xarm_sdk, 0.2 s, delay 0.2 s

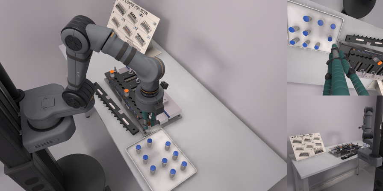R 441 -202 987, 0 -1 -100, -93 37 -1, 21. Base. Camera 209 -660 1746, 27 60 -75, 92 -40 1
arm.set_servo_cartesian([440.8, -202.4, 987.2, -179.6, -0.3, -112.0])
arm.set_gripper_position(137)
base.move(0.0, 0.0, 0.0)

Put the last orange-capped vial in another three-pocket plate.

arm.set_servo_cartesian([454.0, -106.1, 973.5, -180.0, 0.1, -112.0])
arm.set_gripper_position(112)
